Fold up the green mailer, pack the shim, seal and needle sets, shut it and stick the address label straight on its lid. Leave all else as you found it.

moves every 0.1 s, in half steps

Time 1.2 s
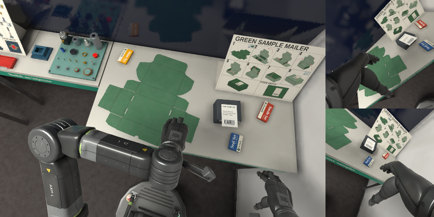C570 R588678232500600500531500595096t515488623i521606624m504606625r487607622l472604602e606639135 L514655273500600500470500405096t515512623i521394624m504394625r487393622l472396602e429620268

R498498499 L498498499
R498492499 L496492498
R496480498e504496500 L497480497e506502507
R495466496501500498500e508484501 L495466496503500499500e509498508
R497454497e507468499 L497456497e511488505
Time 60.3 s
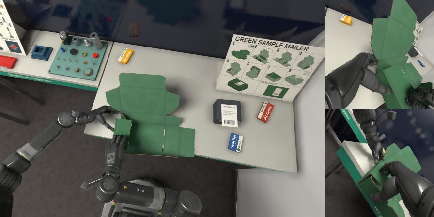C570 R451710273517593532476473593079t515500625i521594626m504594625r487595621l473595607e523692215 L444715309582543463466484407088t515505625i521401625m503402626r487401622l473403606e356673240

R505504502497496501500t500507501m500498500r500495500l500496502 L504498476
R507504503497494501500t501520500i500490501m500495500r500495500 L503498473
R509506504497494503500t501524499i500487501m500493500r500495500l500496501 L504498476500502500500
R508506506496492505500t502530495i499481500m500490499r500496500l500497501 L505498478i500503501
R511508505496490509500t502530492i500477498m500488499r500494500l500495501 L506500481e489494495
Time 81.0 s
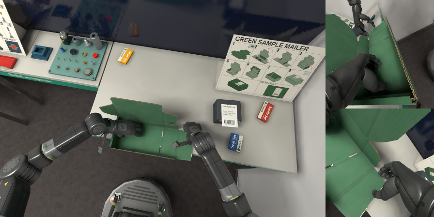C570 R532722290503599483484517597053t515513624i521582625m504580625r487581622l472582609e568671204 L459725292500600500400500492056t515489625i522415626m504419625r487419622l473417609e372674249

R496450518i501494500m500499500 Lt502468493i499518498m500508499
R499480508i500502500m500501500 Lt502474495i499517498
Ri499504500 Lt499516502i499503500m500496501
Lt498525505i499501501m500493501
Lm500491501
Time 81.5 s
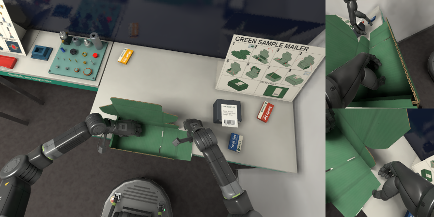C570 R532716292503598483483517597052t515513624i521580625m504580625r487581622l472582609e568669206 L460725292502600500400502491036t516472622i522418625m504422625r487419622l473417609e372674249

Lt499519502m500493501
R498502504 Lt499520502m500495501
R498502505 Lt499521502i499503501
Lt499520501m499497501
Lt499519501i498503501
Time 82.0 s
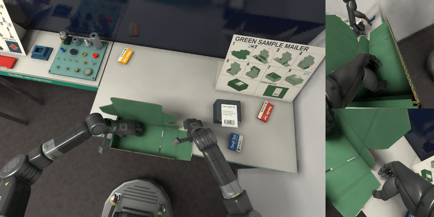C570 R532716292503598483483517597052t515513624i521580625m504580625r487581622l472582609e568669207 L460725292501600500400501492052t515486624i522419626m504418625r487419622l473417609e372674249

Lt499517500i498503500m499499501
hold
R499502506504494502500t500502500i500499500r500498500l500499500 Lm500500501
R502504510512486507500t501509499i500496500m500498500 Lt500505500
R505504513520478513500t500503500i500497500m500497500r500497500l500498500 Lt500502500i499504500m501501501
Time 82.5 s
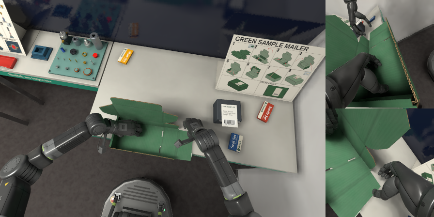C570 R532716293501599487477513597049t515516624i521579625m504580625r487580622l472582609e568669205 L460725292501600500400501492064t515497624i521419626m503417625r487419622l473417609e372674249

R507504514524476515500t501510499i500495500 Lt500499501
R507504514524476515500t500499500i500499500m500499500r500498500 Lt500496501m501502501
R504504515524476515500t500503500i500498500m500499500r500498500l500498500 Lt500494500
R504504515522476514500t500509499i500495500m500496500r500497500l500496500 Lt499492500m500503500
R504504515522476514500t500499501i500499501m500497501 Lt499491499i499504499
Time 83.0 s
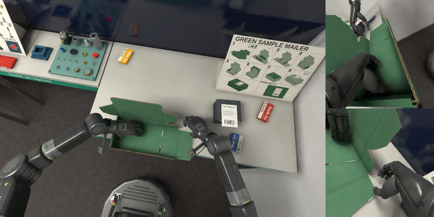C570 R533717297487599510454485588034t515525623i521573625m505575625r487576622l472578609e571671198 L460725292501600501400501491063t515496624i521419626m504416625r487419622l473417609e372674249

R507506514524474515500t500506499i500496500m500498500r500497500l501497500 Lt499489500m500504500
R507508514524474515500t499495501i500501500m499498500 Lt499488499m500506500
R508506517522476514500t500498500i500499500m499500500r500497500l500497500 Lt499486500
R506506516522476514500t500502500i500498500m500499500l500498500 Lt500485500m500507501
R505504518525476513500t500501500i500499500m500499500r500498500 Lt500486500m500508501
